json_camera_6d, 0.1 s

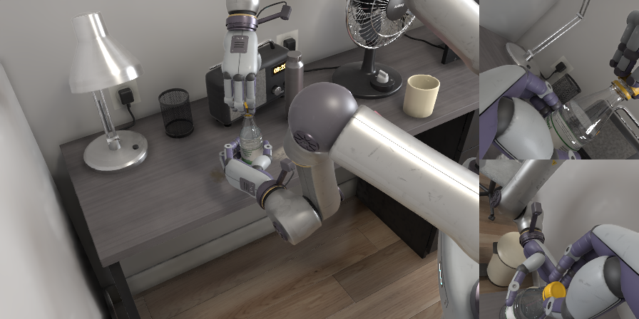R 21 -119 973, 7 76 65, -16 65 -74, 20, tips 16 32 137, 24 68 137, 6 70 138, -13 64 134. L 23 -33 1044, 16 -59 79, 99 5 -16, 45, tips 17 -16 137, 25 -77 138, 5 -78 138, -14 -77 134. Camera 745, -7 -76 -64
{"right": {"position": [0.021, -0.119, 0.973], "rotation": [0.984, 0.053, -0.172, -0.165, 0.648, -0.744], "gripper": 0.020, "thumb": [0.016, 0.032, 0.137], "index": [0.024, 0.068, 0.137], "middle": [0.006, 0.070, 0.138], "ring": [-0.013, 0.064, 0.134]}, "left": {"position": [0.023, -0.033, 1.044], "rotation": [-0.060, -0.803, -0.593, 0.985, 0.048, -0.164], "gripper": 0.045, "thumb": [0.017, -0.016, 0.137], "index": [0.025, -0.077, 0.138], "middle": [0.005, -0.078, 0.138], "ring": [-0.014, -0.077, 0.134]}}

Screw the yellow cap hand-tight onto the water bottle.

{"right": {"position": [0.021, -0.119, 0.973], "rotation": [0.968, 0.103, -0.230, -0.242, 0.641, -0.728], "gripper": 0.005, "thumb": [0.017, 0.049, 0.132], "index": [0.024, 0.060, 0.135], "middle": [0.005, 0.061, 0.135], "ring": [-0.013, 0.064, 0.134]}, "left": {"position": [0.023, -0.033, 1.044], "rotation": [-0.060, -0.803, -0.593, 0.985, 0.048, -0.164], "gripper": 0.030, "thumb": [0.017, -0.036, 0.134], "index": [0.024, -0.067, 0.135], "middle": [0.005, -0.072, 0.136], "ring": [-0.014, -0.074, 0.133]}}
